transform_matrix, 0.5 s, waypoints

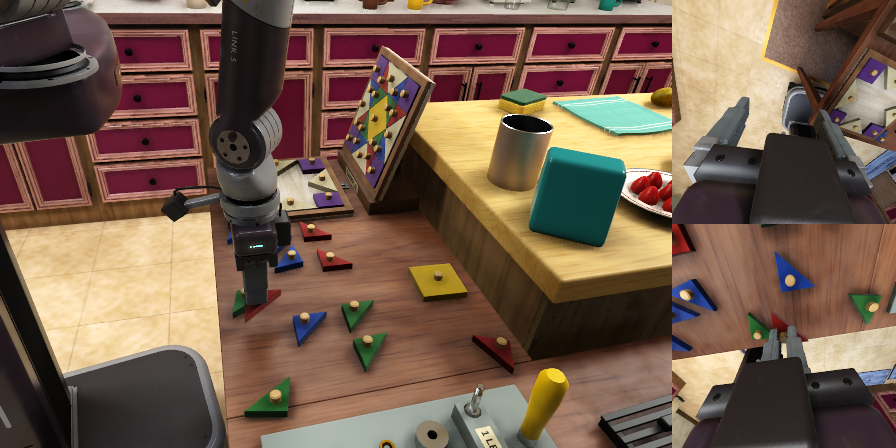R 257 -340 65, 0 0 -100, -17 -98 0, 12. L 449 282 197, 1 0 -100, 0 -100 0, 94. Base. Camera 132 -820 502, 37 74 -55, 91 -42 5
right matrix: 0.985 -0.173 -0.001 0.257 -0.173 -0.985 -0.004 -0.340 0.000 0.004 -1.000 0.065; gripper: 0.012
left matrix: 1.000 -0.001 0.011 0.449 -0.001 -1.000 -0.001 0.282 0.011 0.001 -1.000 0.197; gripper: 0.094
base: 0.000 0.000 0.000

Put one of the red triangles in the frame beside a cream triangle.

right matrix: 0.990 -0.140 0.002 0.358 -0.140 -0.990 0.000 -0.178 0.002 0.000 -1.000 0.073; gripper: 0.000
left matrix: 1.000 -0.001 0.010 0.450 -0.001 -1.000 -0.003 0.282 0.010 0.003 -1.000 0.196
